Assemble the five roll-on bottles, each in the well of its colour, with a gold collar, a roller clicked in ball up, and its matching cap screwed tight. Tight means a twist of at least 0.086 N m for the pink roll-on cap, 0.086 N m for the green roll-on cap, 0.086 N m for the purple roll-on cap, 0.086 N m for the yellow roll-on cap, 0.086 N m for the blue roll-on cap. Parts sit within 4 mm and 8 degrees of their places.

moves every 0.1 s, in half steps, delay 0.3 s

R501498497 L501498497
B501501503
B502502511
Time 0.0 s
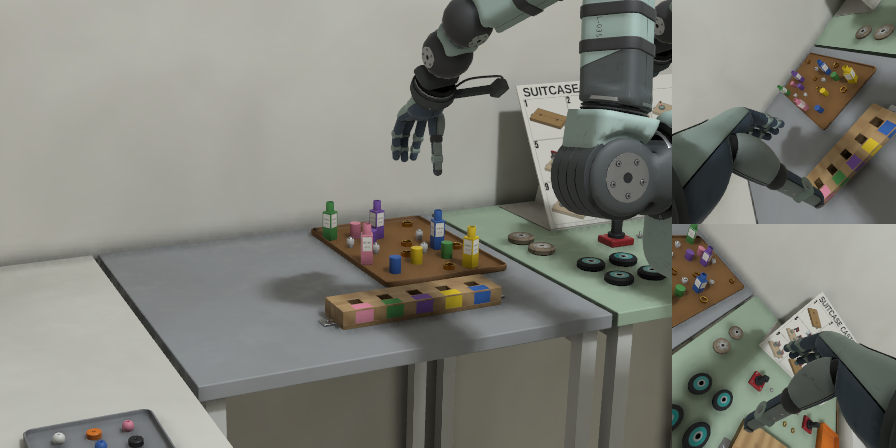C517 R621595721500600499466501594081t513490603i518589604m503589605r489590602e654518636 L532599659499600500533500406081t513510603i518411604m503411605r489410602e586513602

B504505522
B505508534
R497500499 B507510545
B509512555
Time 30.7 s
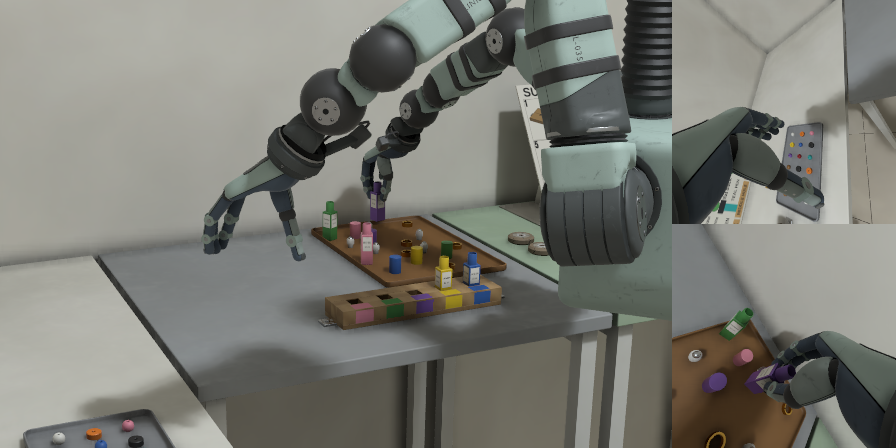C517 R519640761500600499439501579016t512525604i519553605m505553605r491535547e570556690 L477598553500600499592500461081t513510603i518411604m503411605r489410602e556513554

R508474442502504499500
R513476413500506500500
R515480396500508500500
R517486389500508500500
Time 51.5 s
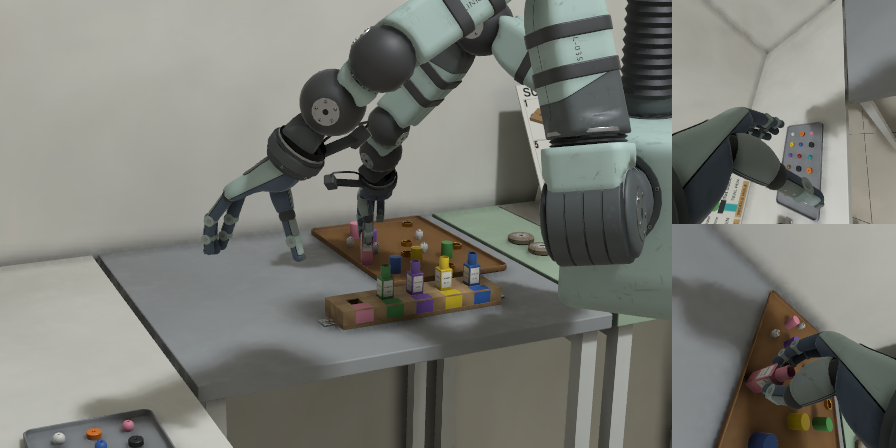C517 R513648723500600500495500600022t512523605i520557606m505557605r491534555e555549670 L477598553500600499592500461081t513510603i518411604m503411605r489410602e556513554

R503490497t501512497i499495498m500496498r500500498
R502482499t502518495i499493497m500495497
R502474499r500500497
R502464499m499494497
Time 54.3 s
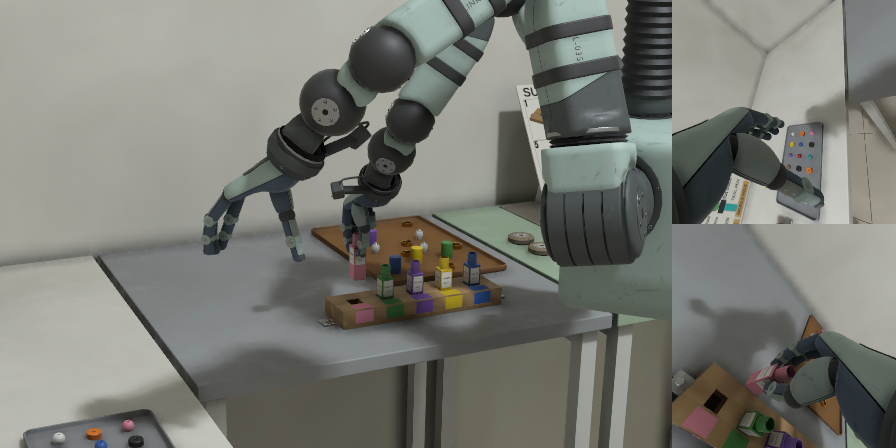C517 R508636666500600500464500593015t512525604i520553606m505553605r491535547e556532640 L477598553500600499592500461081t513510603i518411604m503411605r489410602e556513554

hold
hold
hold
hold
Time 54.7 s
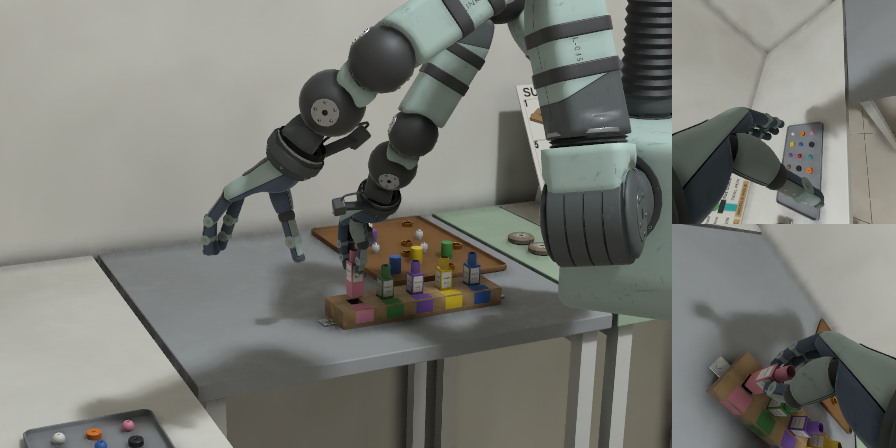C517 R507639658500600499460501591015t512525604i520553606m505553605r491535547e554533635 L477598553500600499592500461081t513510603i518411604m503411605r489410602e556513554

hold
hold
R503498503
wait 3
R501506502500502500500
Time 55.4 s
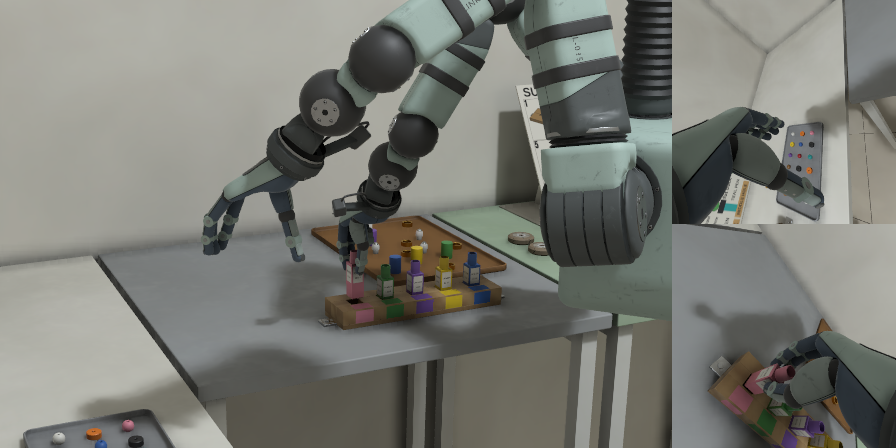C517 R507640658500600499460501591015t512525604i520553606m505553605r491535547e554533635 L477598553500600499592500461081t513510603i518411604m503411605r489410602e556513554

R501514504500506500500
R501514504e487516511
R503512501e487514519
R503510501e489514518
R504510501e491514516
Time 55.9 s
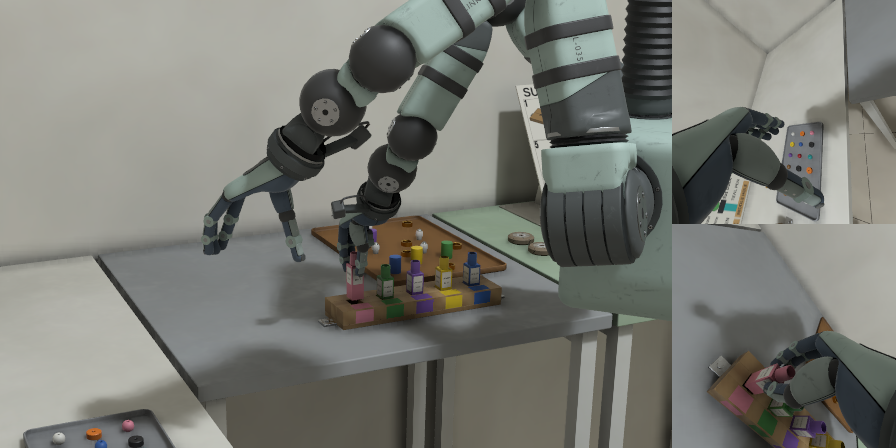C517 R507641658500600499461501592015t512525604i520553606m505553605r491535547e553535636 L477598553500600499592500461081t513510603i518411604m503411605r489410602e556513554

Re493510511
R502502499
hold
hold
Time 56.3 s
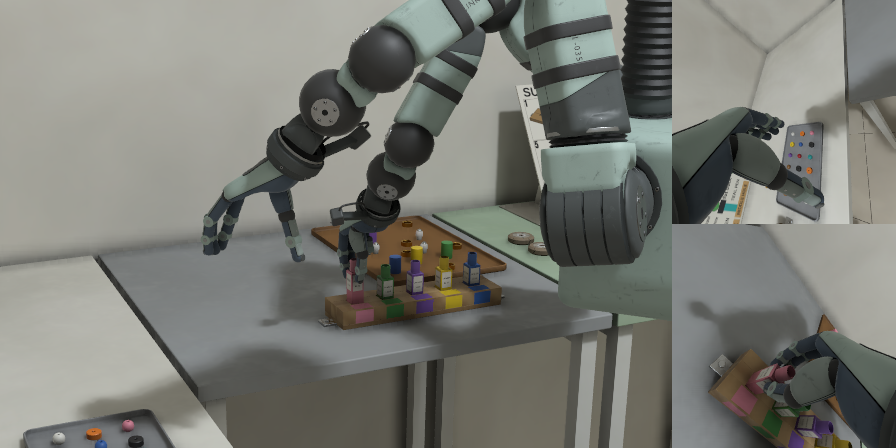C517 R507644658500600499462501592015t512525604i520553606m505553605r491535547e552537639 L477599553500600499592500461081t513510603i518411604m503411605r489410602e556513554

R503504501
R504512501
R504514501t502515495i498491497m500494498r500501500
R503512501
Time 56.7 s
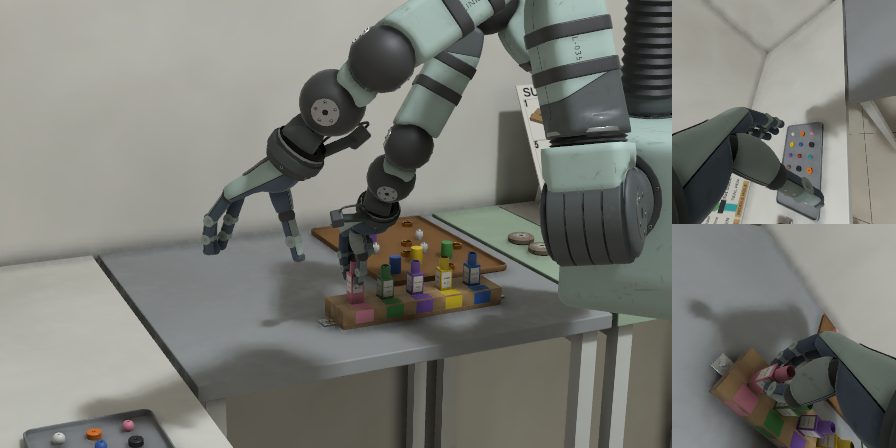C517 R507644658500600499462501592015t512525604i520553606m505553605r491535547e551537640 L477598553500600499592500461081t513510603i518411604m503411605r489410602e556513554

R503510501
R502506499t502511497i499494498m500495498
R502502499500502500500t501504499i500498499m500498499
R503502501500504500500t500499500i500501500m500501500
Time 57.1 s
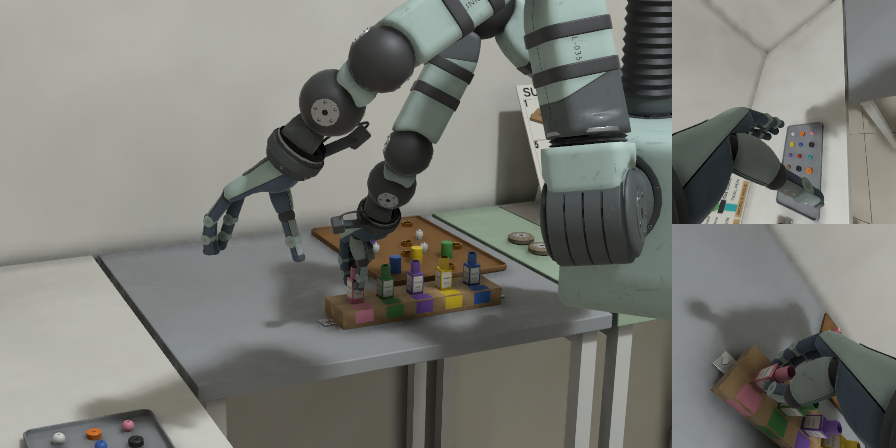C517 R507647658500600499462501592015t512525604i520553606m505553605r491536547e550539640 L477598553500600499592500461081t513510603i518411604m503411605r489410602e556513554

hold
Rt500499500i500501500m500501500
Ri500501500m500501500
R502496499t500498500i500503500m500503500
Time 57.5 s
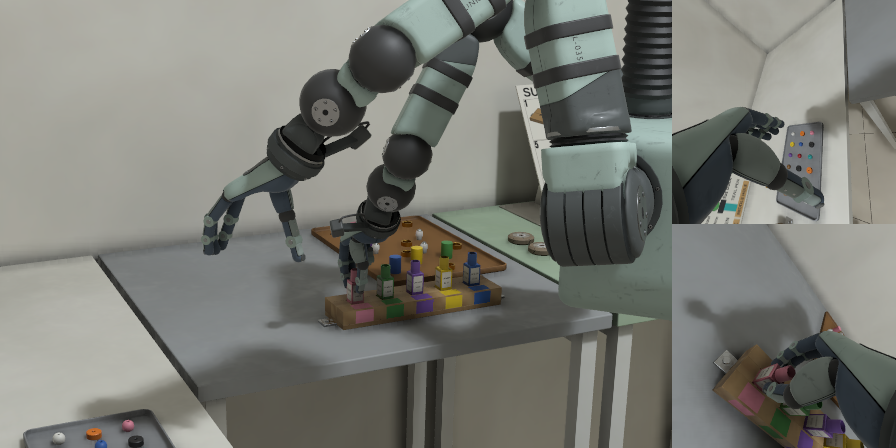C517 R507647658500600499463501593017t512524604i520553605m505554605r491536547e549540639 L477598553500600499592500461081t513510603i518411604m503411605r489410602e556513554

R502484499t500493500i500508500m500507500r500499502
R502468499i500507500m500506500r500498505
R503456501t501496500r500498505
R506452504500502500500i500501500r500498505
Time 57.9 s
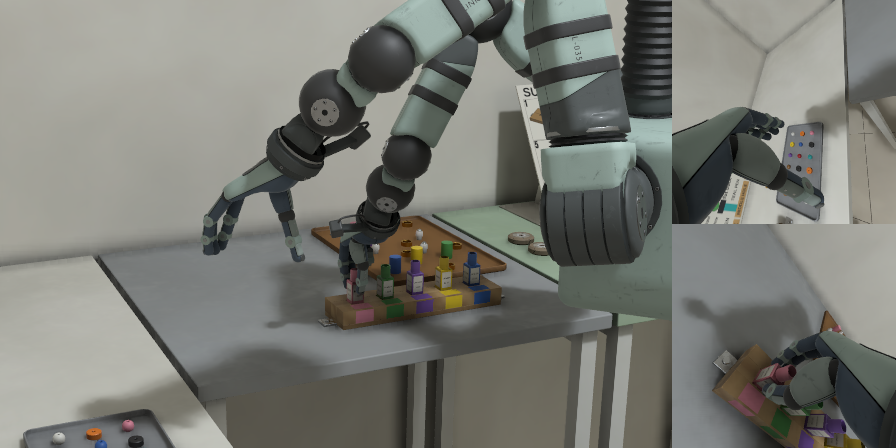C517 R507648658500600499464501593020t512522604i520555606m505555605r491536547e549540639 L477599553500600499592500461081t513510603i518411604m503411605r489410602e556513554

R517460520500508500500r500499504
R531470540500518500500t500501500r500500503
R548482566500528500500
R560490583500536500500
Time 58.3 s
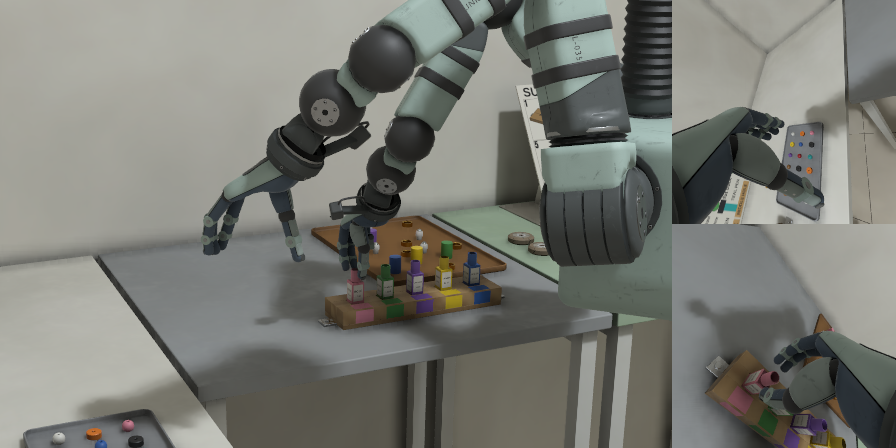C517 R507640659500600499464501593032t513517604i520561606m505561605r492534552e554535639 L477598553500600499592500461081t513510603i518411604m503411605r489410602e556513554

R567498591500538500500r500500501
R567502591500538500500
R569506591500540500500
R567510591500540500500
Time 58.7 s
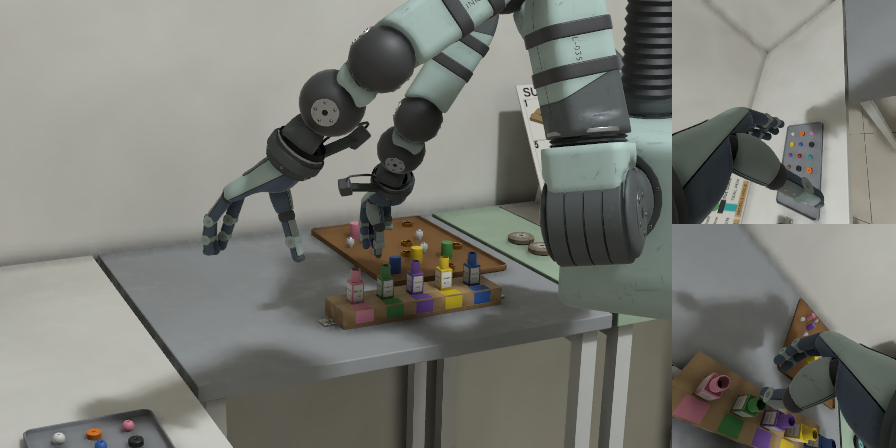C517 R516635671500600499482501598031t513518604i520561606m505561605r492534555e558531646 L477598553500600499592500461081t513510603i518411604m503411605r489410602e556513554

R567514591500540500500
R566518589502540499500
R566524589502540499500
R562530584500538500500
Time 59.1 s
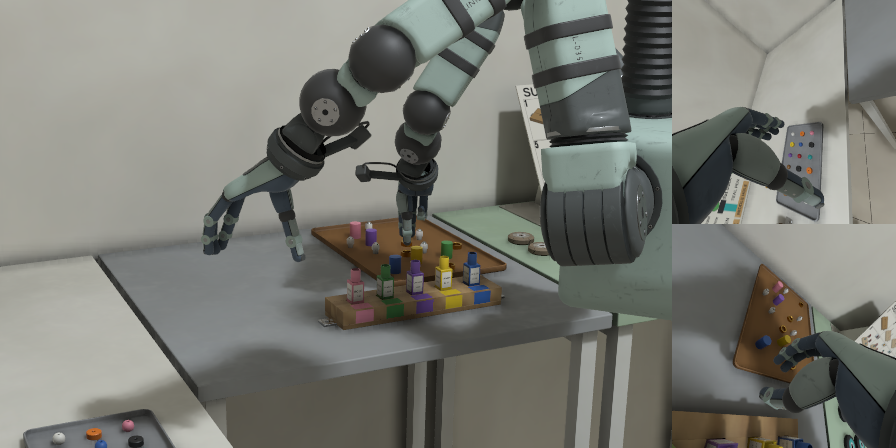C517 R530637690500600499511501599031t513518604i520561606m505561605r492534556e562531658 L477598553500600499592500461081t513510603i518411604m503411605r489410602e556513554

R554538571500530500500
R541540554500522500500
R523534530502514499500
R511524513
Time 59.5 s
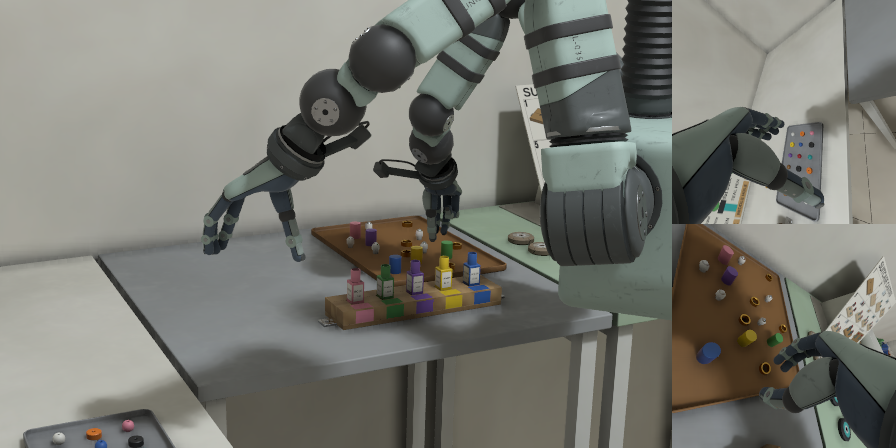C517 R544642709500600499538501592031t513518604i520561606m505561605r492534556e565536670 L477598553500600499592500461081t513510603i518411604m503411605r489410602e556513554

R504512501
R502502499501500502500
hold
hold
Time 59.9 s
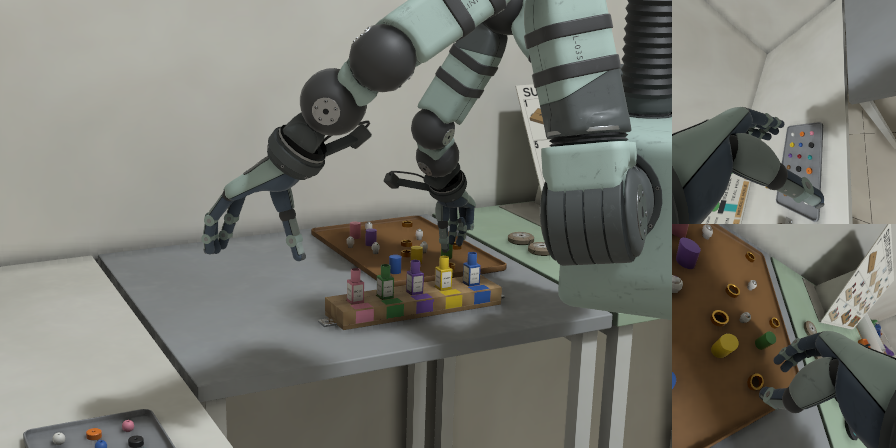C517 R550650717500600499549501587031t513518604i520561606m505561605r492534556e564542676 L477598553500600499592500461081t513510603i518411604m503411605r489410602e556513554

hold
hold
R501498496
R501498496
